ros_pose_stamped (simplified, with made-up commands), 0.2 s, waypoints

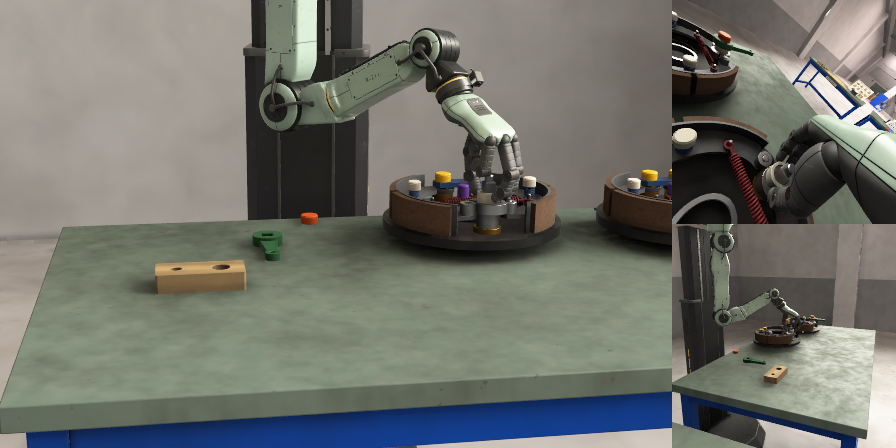R 317 350 937, 0 0 -100, 74 67 0, 40, tips 19 26 149, 31 85 150, 8 85 150, -13 52 68. Base. Camera 2111 190 1349, -96 -6 -26, -6 100 0
pose: {position: {x: 0.3172, y: 0.3495, z: 0.9369}, orientation: {x: -0.403, y: -0.915, z: -0.001, w: 0.000}}
gripper: {position: 0.0398}
thumb: {thumb_x: 0.0190, thumb_y: 0.0263, thumb_z: 0.1487}
index: {index_x: 0.0311, index_y: 0.0853, index_z: 0.1500}
middle: {middle_x: 0.0079, middle_y: 0.0849, middle_z: 0.1500}
ring: {ring_x: -0.0133, ring_y: 0.0521, ring_z: 0.0676}
base: {forward: 0.0000, left: 0.0000, turn_left: 0.000}

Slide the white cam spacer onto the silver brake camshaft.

pose: {position: {x: 0.3173, y: 0.3495, z: 0.9370}, orientation: {x: -0.403, y: -0.915, z: 0.000, w: 0.000}}
gripper: {position: 0.0486}
thumb: {thumb_x: 0.0191, thumb_y: 0.0216, thumb_z: 0.1487}
index: {index_x: 0.0311, index_y: 0.0891, index_z: 0.1500}
middle: {middle_x: 0.0079, middle_y: 0.0903, middle_z: 0.1500}
ring: {ring_x: -0.0133, ring_y: 0.0509, ring_z: 0.0740}
base: {forward: 0.0002, left: 0.0000, turn_left: 0.000}
